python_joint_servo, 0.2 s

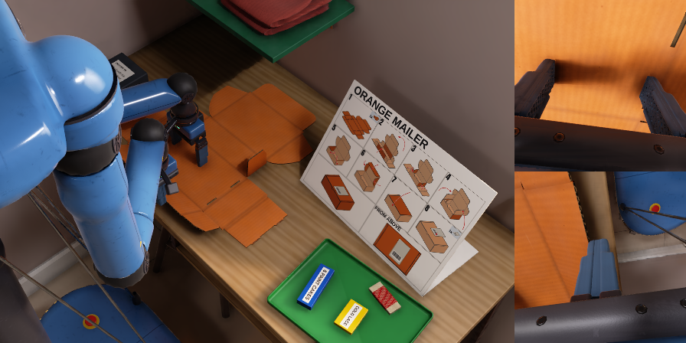R joints -44 -4 99 1 -95 -46, 312 16 52, -1 0 -100, -100 -1 1, 0. L joints -14 10 76 0 -85 15, 478 112 15, 1 0 -100, -2 100 0, 94. Torso joints 734. Base. Camera -181 -870 1381, 42 46 -78, 74 -68 0
right.servo_j([-0.771, -0.067, 1.722, 0.010, -1.665, -0.811])
right.gripper.move(0.000)
left.servo_j([-0.251, 0.175, 1.319, -0.001, -1.491, 0.267])
left.gripper.move(0.094)
torso.move(0.734)
base.move(0.000, 0.000, 0.000)

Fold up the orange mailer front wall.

right.servo_j([-0.758, -0.047, 1.725, 0.003, -1.678, -0.829])
left.servo_j([-0.247, 0.181, 1.265, 0.002, -1.451, 0.256])
torso.move(0.733)
